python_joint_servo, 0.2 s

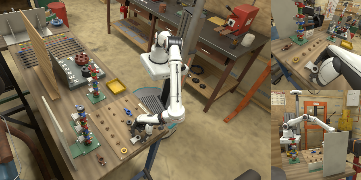R joints -70 59 61 -70 89 128, 473 607 23, 33 20 -92, 53 -85 0, 26, tips 21 34 177, 22 99 178, 9 62 105, -14 57 94, -30 55 84. Torso joints 502. Base. Camera 755 1105 983, -30 -64 -71, -93 35 8
arm.servo_j([-1.219, 1.030, 1.071, -1.219, 1.552, 2.226])
arm.gripper.move(0.026)
arm.move_thumb(0.021, 0.034, 0.177)
arm.move_index(0.022, 0.099, 0.178)
arm.move_middle(0.009, 0.062, 0.105)
arm.move_ring(-0.014, 0.057, 0.094)
arm.move_little(-0.030, 0.055, 0.084)
torso.move(0.502)
base.move(0.000, 0.000, 0.000)

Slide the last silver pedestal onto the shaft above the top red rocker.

arm.gripper.move(0.019)
arm.move_thumb(0.021, 0.040, 0.177)
arm.move_index(0.022, 0.093, 0.178)
